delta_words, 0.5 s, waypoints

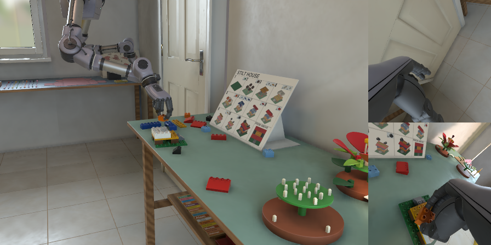R -88 330 1328, 1 100 1, 75 0 -66, 25, tips 15 26 124, 22 66 125, 5 66 125, -12 41 57, -27 39 53. L -366 277 2210, -49 85 20, -87 -48 -14, 96, tips 15 12 123, 26 -105 124, 5 -106 125, -16 -106 122, -39 -101 104. Base. Camera 428, 0 26 97, 100 0 0

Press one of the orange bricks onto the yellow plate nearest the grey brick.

R right 26 down 1 near 40 cw 21 close 15t505536485i498480493m500481491r500500500l500501498 L right 0 tipaway 0l500499499 B500500500
